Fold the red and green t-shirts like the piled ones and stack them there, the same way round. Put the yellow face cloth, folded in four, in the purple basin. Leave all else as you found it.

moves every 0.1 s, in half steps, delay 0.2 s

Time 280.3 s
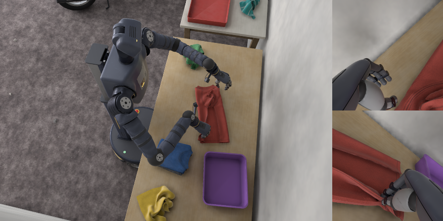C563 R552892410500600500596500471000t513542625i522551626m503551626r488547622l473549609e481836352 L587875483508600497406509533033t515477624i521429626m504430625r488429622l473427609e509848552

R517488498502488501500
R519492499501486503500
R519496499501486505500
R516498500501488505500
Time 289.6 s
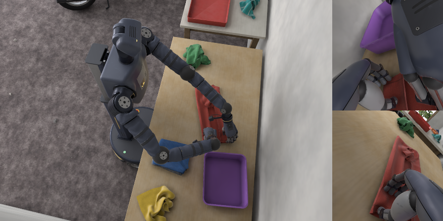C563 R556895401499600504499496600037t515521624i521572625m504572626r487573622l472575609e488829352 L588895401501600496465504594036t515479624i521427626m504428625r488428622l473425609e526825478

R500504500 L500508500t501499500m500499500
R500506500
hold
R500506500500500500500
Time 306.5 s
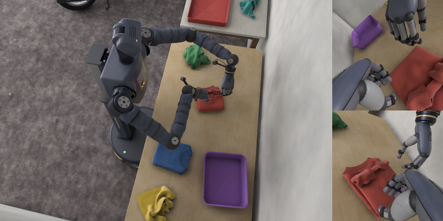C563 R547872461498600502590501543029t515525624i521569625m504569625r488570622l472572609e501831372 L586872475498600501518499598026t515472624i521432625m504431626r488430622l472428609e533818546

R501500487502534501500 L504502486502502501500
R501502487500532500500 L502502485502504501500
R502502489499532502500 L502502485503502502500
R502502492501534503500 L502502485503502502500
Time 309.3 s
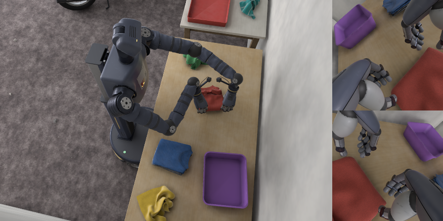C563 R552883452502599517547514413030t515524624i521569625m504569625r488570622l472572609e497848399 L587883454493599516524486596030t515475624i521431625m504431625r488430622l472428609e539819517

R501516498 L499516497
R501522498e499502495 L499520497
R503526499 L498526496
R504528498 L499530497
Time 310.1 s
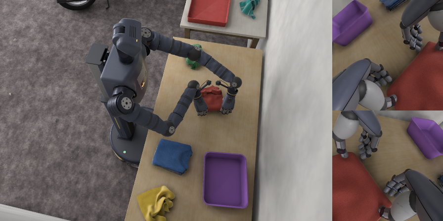C563 R553892451503599517547514413030t515524624i521569625m504569625r488570622l472572609e495849398 L587892453493598516525486596030t515475624i521431625m504431625r488430622l472428609e538822512

R502506501 L500506500
R500502500
hold
Rt500500501
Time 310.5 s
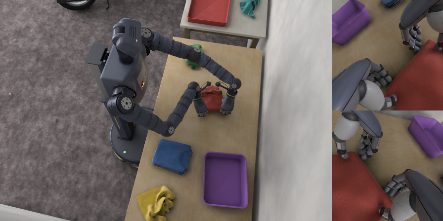C563 R553894451503599517547514413030t515524624i521569625m504569625r488570622l472572609e495850398 L586894453493598517525486596030t515475624i521431625m504431625r488430622l472428609e537823510

Rt500503501i500497501m500496500r500496500l500496500 Lt500497500i500503500m500504500r500504500l501505500
Rt500504500i500496500m500495500r500495500l500495500 Lt500496500i500504500r500505500
R500502500t500506500i500495500m500495500r500495500l500495500 Li500504500m500505500r500505500l500505500
Rt500506500i500494500m500495500r500495500l500495500 Lt500497500i500504500m500505500r500505500l500505500
R500502500i500495500m500495500r500495500l500495500 Lt500497500i500504500m500505500r500505500l500505500
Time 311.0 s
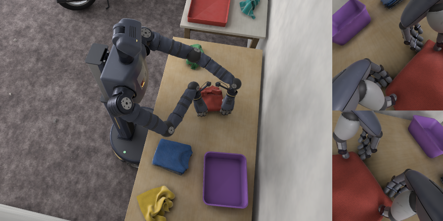C563 R553894451503599517547514413024t515527625i521566626m504565625r488566622l472568609e495850398 L586894453493598517525486596024t515473624i521434625m504434625r488434622l473432609e537823510

R500502500t500506500i500494500m500495500r500495500l500495500 L500504500t500497500i500504500m500505500r500505500l500505500
Rt500506500i500494500m500495500r500495500l500495500 L499506502t500496500i500505500m500505500r500505500l500505500
R500502500t500507500i500494500m500494500r500495500l500495500 L497506501i500505500m500505500r500505500l500505500
R500504500t500508499i500493499m500494499r500495500l500495500 L499506502t500496500i500505500m500505500r500505500l500505500
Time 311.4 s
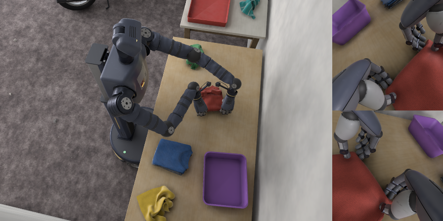C563 R553895451503598517547514413013t515532625i521560626m504559626r488560622l472562609e494850398 L587895453493598517525486596016t515470624i521438625m504440625r488440622l472438609e537823510

Rt500509499i500492499m500494499r500495500l500495500 L500506500t500495500i500506500m500505500r500505500l500505500
R500502500t499505498i500492499m500494499r500495500l500495500 L500506500t499494500i500506500m500506500r500505500l500505500
Rt499504499i500492499m500494500r500495500l501495500 Lt499496500i500507500m500506500r500505500l500505500
Ri500492498m500494500r500495500l501495500 Lt499498499i500507499m500507499r500505500l500505500
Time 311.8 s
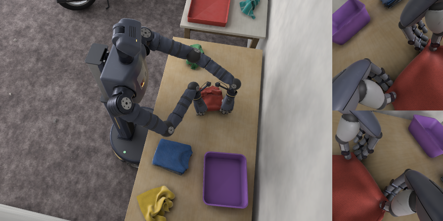C563 R553895451503598517547514413006t516535626i521556626m504555626r488555622l472557609e494850398 L586895453493598517525486596011t516469625i521442626m504444626r488446622l472444609e537824509

Rt500507499i499495499m500498499r500495500l500495500 Li500508498m500507499r500505500l500504500
Rt501521493i498489496m501494496l500497500 L499506502t500487497m501504498
R499504502t503535486i497483493m501491495 Lt502473491i499512495m501505496
Rt504542479i497478489m501488493 L501506503t504462484i498517492m501508495
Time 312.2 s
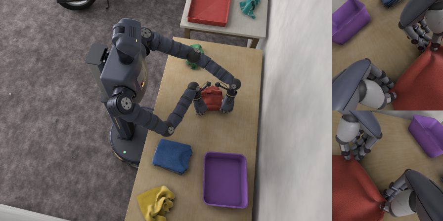C563 R553895451503598517547514413004t516533626i522552626m503552627r488548622l472550609e494850398 L586895453493598517525486596005t516470625i521449626m504451626r487452622l472450609e537824509

Ri496478490m501488494 Lt504463482i497519490m501510494
Ri494480490 L500508500
Lt504465482i498521490
Rt505541480i496478489m502488494
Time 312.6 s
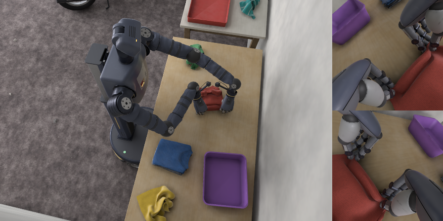C563 R553895451503598517547514413000t515535626i523551626m502551626r488547622l472549609e494850398 L586895453493598517525486596000t516463624i521448626m505450626r487453622l472451609e537824509

L499506502
hold
hold
hold
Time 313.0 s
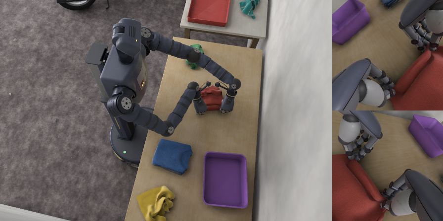C563 R553895451503598517547514413000t515536626i522552626m501551626r488547622l472549609e494850398 L586895453493598517525486596000t516463624i522448626m507450626r487454622l472451609e537824509

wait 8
R500498500 L499502502
R500494500 L501498503498500499500
R500488500497500501500 L501490503
R501482503 L500482504497500501500
R499478506498500499500 L501476505495500501500
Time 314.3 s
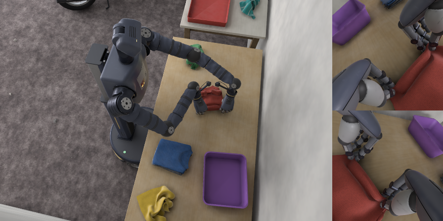C563 R553894451503598517547514413000t515536626i522552626m501550626r488547622l472549609e495850398 L586895453493598516525486596000t516462624i522448626m507450626r487454622l472451609e537824511

R499474506497500498500i496476489 L501472505495498501500
R499472506495500497500e513486505 L501470505495498501500
R499472506e520480502 L500472507495500501500
R499474509497500498500t505541480e522474502 L499472509495500501500
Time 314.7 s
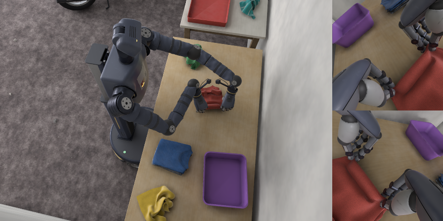C563 R553889452504599514548511413000t515536626i522552626m501550626r488547622l472549609e496849400 L586889454492599513524489596000t516462624i522448626m507450626r487454622l472451609e537823515

R497474510495500497500e527470502 L498472511495500501500
R497474512495500497500t505541479e533458499 L498474511495500501500
R497478510494500499500e537452496 L498480511495500501500
R497484505496500500500e527462497 L499484506
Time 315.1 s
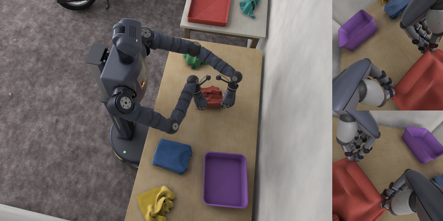C563 R553883454506599511548507412000t515536626i522552626m501550626r488547622l472549609e501844400 L586883456492599509525494597000t516462624i522448626m507450626r487454622l472451609e538822520

R498490503498500499500e514478499 L500490504497500501500
R499494502
hold
hold
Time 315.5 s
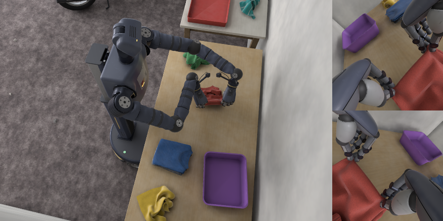C563 R553880455507599508548504412000t515536626i522552626m501550626r488547622l472549609e506836399 L586880457491599506525496597000t516462624i522448626m507450626r487454622l472451609e538821523

R500500500
R499498502 L499498502
R499492506e509490505 L499492506
R500482512498498499500e516476505 L499482513
R502472517498496499500e523462509 L501470522497498501500
R500462523498496499500e527452513 L503460527497496501500
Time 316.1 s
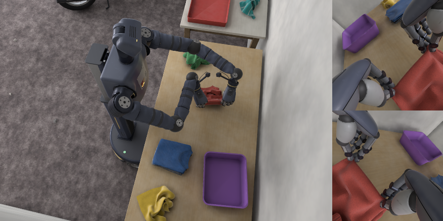C563 R552879456507599508548504412000t515536626i522552626m501550626r488547622l472549609e507835400 L586880458491599506525496597000t516462624i522448626m507450626r487454622l472451609e538821524

R500452528498494499500e529444515 L500452532497494501500
R499446525497490501500e528440516 L499446534497492501500
R501444519496490500500e524438510 L499442534497490501500
R499440513497488498500e522438506 L499440530496488502500
